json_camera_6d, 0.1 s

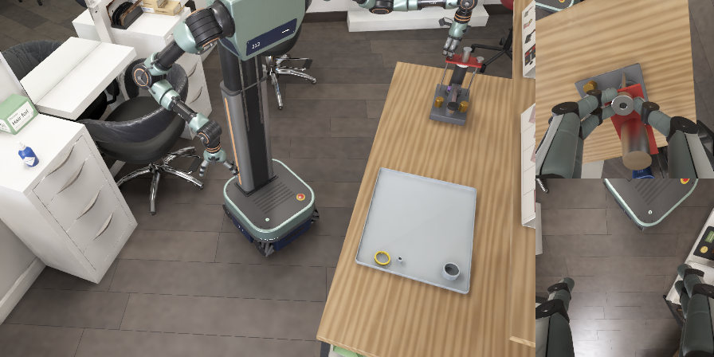R -202 -22 1749, 6 64 76, 100 -1 -7, 126, tips 0 -75 146, 12 74 147, -12 74 147. L 766 -527 1756, 6 64 77, 66 -61 45, 18, tips 0 18 145, 12 -17 146, -12 -17 146. Base. Camera 2129, -6 -64 -77
{"right": {"position": [-0.202, -0.022, 1.749], "rotation": [0.038, -0.767, 0.640, 0.998, -0.009, -0.070], "gripper": 0.126, "thumb": [0.000, -0.075, 0.146], "index": [0.012, 0.074, 0.147], "middle": [-0.012, 0.074, 0.147]}, "left": {"position": [0.766, -0.527, 1.756], "rotation": [-0.752, -0.479, 0.453, 0.656, -0.605, 0.450], "gripper": 0.018, "thumb": [0.000, 0.018, 0.145], "index": [0.012, -0.017, 0.146], "middle": [-0.012, -0.017, 0.146]}, "base": [0.000, 0.000, 0.000]}

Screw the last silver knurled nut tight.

{"right": {"position": [-0.202, -0.022, 1.749], "rotation": [0.038, -0.767, 0.641, 0.998, -0.009, -0.070], "gripper": 0.126, "thumb": [0.000, -0.075, 0.146], "index": [0.012, 0.074, 0.147], "middle": [-0.012, 0.074, 0.147]}, "left": {"position": [0.766, -0.526, 1.755], "rotation": [-0.348, -0.710, 0.612, 0.936, -0.305, 0.178], "gripper": 0.003, "thumb": [0.000, 0.006, 0.140], "index": [0.012, -0.009, 0.143], "middle": [-0.012, -0.008, 0.143]}, "base": [0.000, 0.000, 0.000]}
